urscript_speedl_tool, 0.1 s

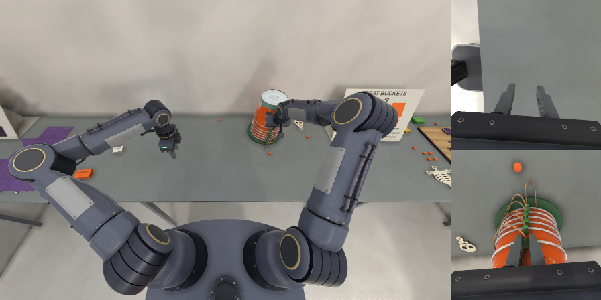R 255 640 603, 0 92 40, -100 0 1, 11. L -224 583 405, 0 100 0, 0 0 100, 36. Base. Head 0 54. Camera 776, 0 81 58, 100 0 0

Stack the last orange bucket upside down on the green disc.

speedl(in_tool([0.018, 0.006, 0.048, 0.00, 0.00, 0.00]), a=5) # right
rq_move(255) # right
speedl(in_tool([0.000, 0.000, 0.000, 0.00, 0.00, 0.00]), a=5) # left
rq_move(172) # left
set_base([0.000, 0.000, 0.00])
set_head([0.00, 0.00])
